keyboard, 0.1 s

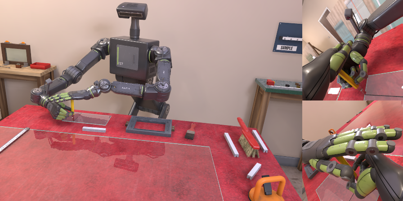R -357 543 1207, 89 40 22, 25 -2 -97, 3, tips 18 33 107, 18 58 108, 6 46 62, -10 43 56, -22 42 51. L -388 526 1209, -44 88 -15, 84 47 28, 29, tips 56 -104 74, 26 -143 97, 5 -153 102, -18 -145 98, -40 -123 86. Base. Camera 593, 2 35 94, 100 -7 0

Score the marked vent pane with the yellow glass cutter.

R> d1 w2 x3 thumb 0 2 0 index 1 -2 -1 L> a1 f1 w1
